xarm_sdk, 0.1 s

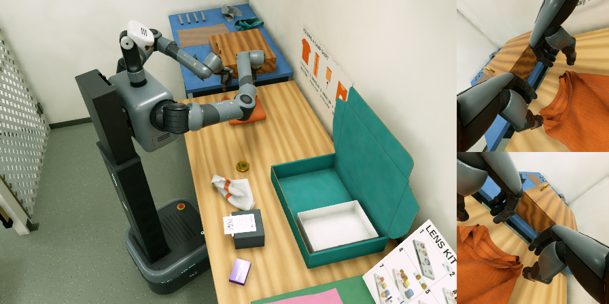R 671 87 118, 7 -3 -100, 37 93 -1, 37, tips 17 20 124, 26 74 125, 6 74 125, -15 74 121. L 549 141 121, -1 0 -100, -82 -57 1, 37, tips 16 -20 124, 26 -74 125, 6 -74 125, -15 -74 121. Base. Camera -357 -1244 1214, 39 61 -69, 81 -59 -6
right.set_servo_cartesian([671.2, 86.6, 117.6, -179.6, 4.5, 158.2])
right.set_gripper_position(330)
right.move_thumb(16.6, 20.0, 123.7)
right.move_index(26.0, 73.7, 124.7)
right.move_middle(5.6, 73.9, 124.8)
right.move_ring(-15.0, 74.1, 121.4)
left.set_servo_cartesian([549.4, 141.3, 121.0, 179.6, 0.4, -55.2])
left.set_gripper_position(331)
left.move_thumb(16.5, -19.9, 123.7)
left.move_index(26.0, -73.7, 125.1)
left.move_middle(5.6, -73.7, 124.6)
left.move_ring(-15.0, -73.9, 121.1)
base.move(0.0, 0.0, 0.0)

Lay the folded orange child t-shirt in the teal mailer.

right.set_servo_cartesian([671.1, 84.4, 117.4, -179.6, 4.5, 158.2])
right.set_gripper_position(329)
right.move_thumb(16.7, 19.7, 123.7)
right.move_index(25.8, 73.4, 124.7)
right.move_middle(5.6, 74.0, 124.8)
right.move_ring(-14.8, 73.8, 121.4)
left.set_servo_cartesian([549.0, 140.1, 120.8, 179.6, 0.4, -55.3])
left.move_thumb(16.6, -20.1, 123.7)
left.move_index(25.7, -73.3, 125.1)
left.move_middle(5.6, -73.8, 124.5)
left.move_ring(-14.7, -74.0, 121.0)
